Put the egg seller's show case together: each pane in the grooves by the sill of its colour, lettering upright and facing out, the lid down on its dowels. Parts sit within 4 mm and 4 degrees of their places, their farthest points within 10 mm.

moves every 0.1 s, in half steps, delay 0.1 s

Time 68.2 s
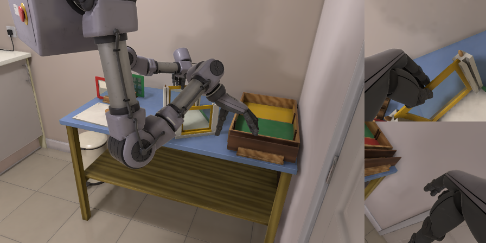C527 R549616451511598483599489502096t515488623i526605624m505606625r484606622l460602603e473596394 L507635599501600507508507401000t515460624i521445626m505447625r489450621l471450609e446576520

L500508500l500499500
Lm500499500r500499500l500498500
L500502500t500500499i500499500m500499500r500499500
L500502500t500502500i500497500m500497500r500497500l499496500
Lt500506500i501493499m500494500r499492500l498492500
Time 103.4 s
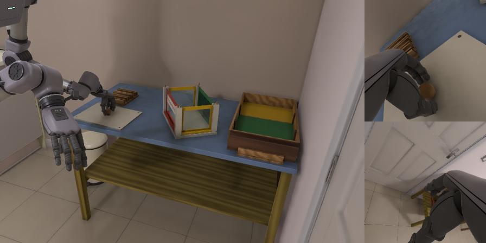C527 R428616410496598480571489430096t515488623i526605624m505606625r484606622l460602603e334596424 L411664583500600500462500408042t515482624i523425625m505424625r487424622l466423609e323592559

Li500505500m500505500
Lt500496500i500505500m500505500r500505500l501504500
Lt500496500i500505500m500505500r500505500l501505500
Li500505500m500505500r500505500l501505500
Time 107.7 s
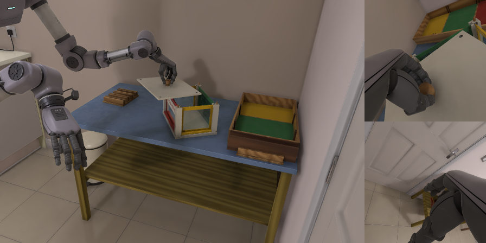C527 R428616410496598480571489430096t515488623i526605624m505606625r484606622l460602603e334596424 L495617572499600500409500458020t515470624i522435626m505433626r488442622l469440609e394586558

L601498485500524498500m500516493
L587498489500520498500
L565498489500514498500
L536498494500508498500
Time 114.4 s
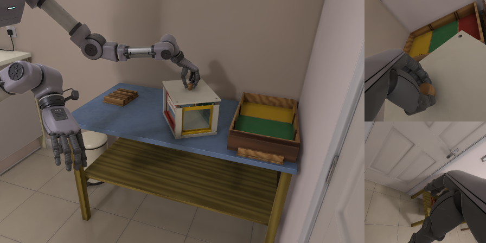C527 R428616410496598480571489430096t515488623i526605624m505606625r484606622l460602603e334596424 L516620568501600501403501474020t515471624i522436625m505435626r488442622l469440609e411574554

L502498500500496502500
L502502500
L502506500
L500508500
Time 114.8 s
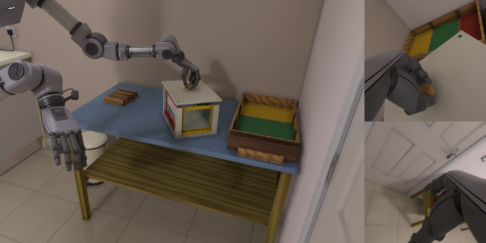C527 R428616410496598480571489430096t515488623i526605624m505606625r484606622l460602603e334596424 L516621568500600501404500472020t515471624i522436625m505435626r488442622l469440609e412573554

L500506500
L500508500
L500508500
L502508500
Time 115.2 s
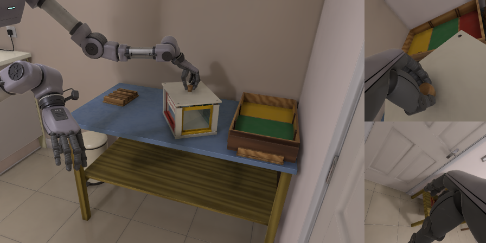C527 R428616410496598480571489430096t515488623i526605624m505606625r484606622l460602603e334596424 L516623568500600501404500472020t515471624i522436625m505435626r488442622l469440609e412573554

L502508500
L500508500
L500506500
L500506500
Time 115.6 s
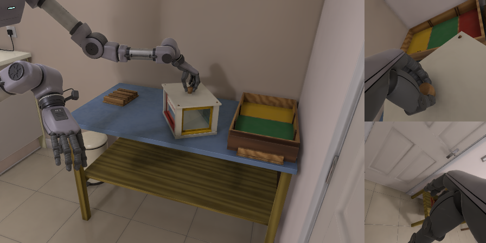C527 R428616410496598480571489430096t515488623i526605624m505606625r484606622l460602603e334596424 L516624568500600501404500472020t515471624i522437625m505435625r488442622l469440609e412573554

L500498500
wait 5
L500504500
L500510500
L500514500
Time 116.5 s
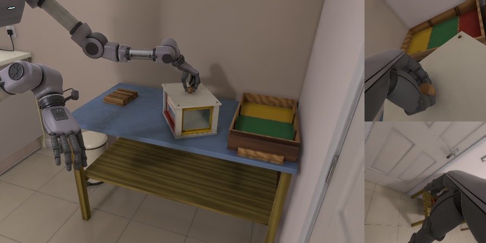C527 R428616410496598480571489430096t515488623i526605624m505606625r484606622l460602603e334596424 L516625568500600501404500472020t515471624i522437625m505435625r488442622l469440609e412573554

L498518500
L498520500
L498522500t504461482i498520492m500511496
hold
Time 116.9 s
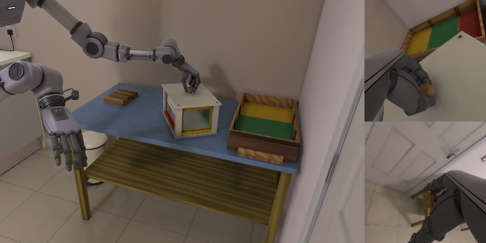C527 R428616410496598480571489430096t515488623i526605624m505606625r484606622l460602603e334596424 L517625569500600501404500472020t515472624i522438625m505436625r488442622l469440609e412572553

hold
L496514500
L496512500t504469489i499515495m500509497
L498508500t501489498i500505499m500503499
L498504500t500501500i500500499m500500499
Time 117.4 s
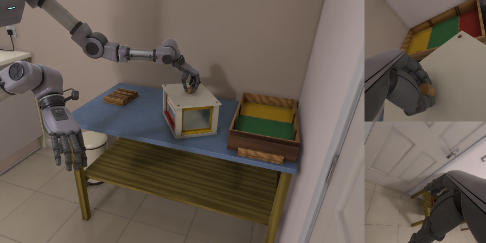C527 R428616410496598481571489430096t515488623i526605624m505606625r484606622l460602603e334596424 L516625569500600501404500472021t515472624i522437625m505435625r488442622l469440609e412573553

L498504500t500501500i500500499m500500499r500499500l500499500
Lt500501500i500500499m500499500r500498500l500498500
Li500499500m500499500
L498502500t500502499i500498500m500497500r500496500l499496500
Lt500506499i501493500m500493500r499491500l498492500
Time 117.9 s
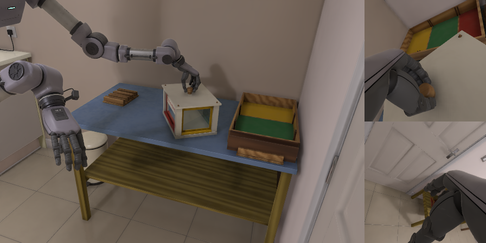C527 R428616410496598480571489430096t515488623i526605624m505606625r484606622l460602603e334596424 L516625568500600501404500472026t515475624i522435625m505433625r488439622l469438609e412573553

Lt500507499i501490500m500490500r499487500l498491500
Lt500504500i501493500m500494500r499490500l498491500
Lm500499500l499494500
L500490500t500499501i500501500m500502500
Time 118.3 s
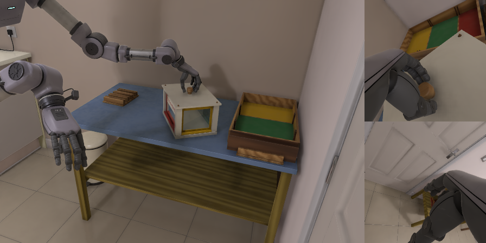C527 R428616410496598480571489430096t515488623i526605624m505606625r484606622l460602603e334596424 L516625568500600501404500472040t515481624i523426625m505425625r487427622l467427610e412573554

L500476500
L492462508500502500500t500496500i500502500m500502500r500504500l501504500
L477456523500508500500t500495500i500504500m500504500r500505500
L456464542500514502500t500495500m500504500l501504500
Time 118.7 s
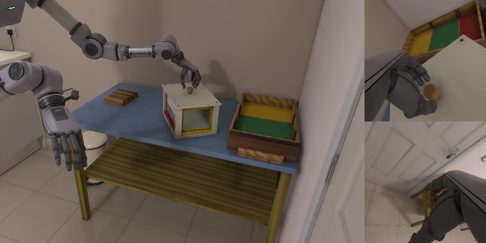C527 R428615409496598480571489430096t515488623i526605624m505606625r484606622l460602603e334596424 L514618570500600501403500475034t515478624i523428625m505428625r487430622l467429610e409575556

L441482557500518502500t500496500i500503500m500504500r500505500l501505500
L432498564498522500500t500496500i500503500m500504500r500505500l501505500
L428506566498524500500t500496500i500503500m500504500r500505500l501505500
L437514559500522502500t500496500i500503500m500505500r500505500l501506500
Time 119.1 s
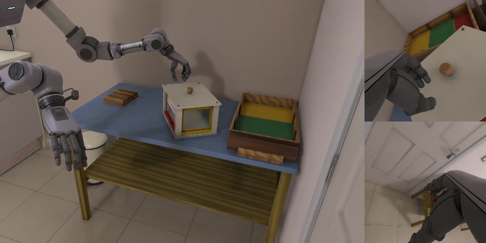C527 R428616410496598481571489430096t515488623i526605624m505606625r484606622l460602603e334596424 L500616583500600500400500490024t515473624i522433625m505433625r488436622l468435610e396582573

L449528547500516502500t500496500i500503500m500505500r500505500l501506500
L466538532498510500500t500496500i500503500m500505500r500505500l501506500
L483542517t500496500i500503500m500505500r500505500l501506500
L496538506t500496500i500503500m500505500r500505500l501506500
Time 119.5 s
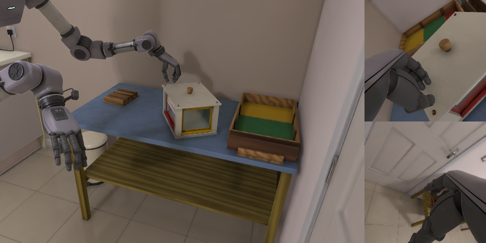C527 R428616410496598481571489430096t515488623i526605624m505606625r484606622l460602603e334596424 L492623591500600500400500499015t515468624i522436625m505439625r488442622l470442610e388583582

L500528500t500496500i500503500m500505500r500505500l501506500
L500522500t500496500i500503500m500505500r500505500
L500518500t500496500i500503500m500505500r500505500
L498522498t500495500i500503500m500505500
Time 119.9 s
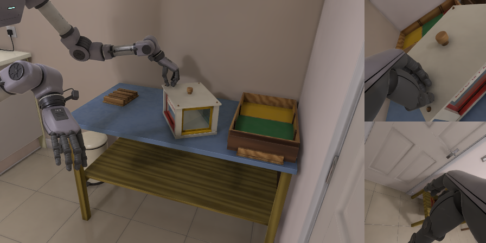C527 R428616410496598480571489430096t515488623i526605624m505606625r484606622l460602603e334596424 L492627591500600500400500499008t515466625i522440625m505445625r489448622l471448610e388584581

L498524498t500493499i500503500m500504500
L496530498t500492499i500504500
L494532498t500490499
L492534498i500504500
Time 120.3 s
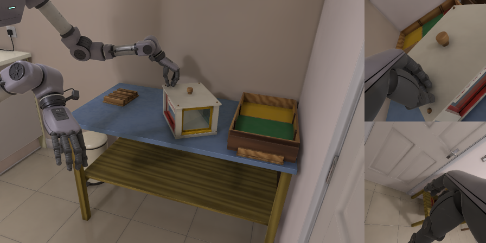C527 R428616410496598481571489430096t515488623i526605624m505606625r484606622l460602603e334595424 L493627591500600500400500499005t515467626i521444625m505449625r489449622l471448610e388583580

Li500504500
Li500504500
Lt500489497i500501500
Lt501480495i500503499m500503499
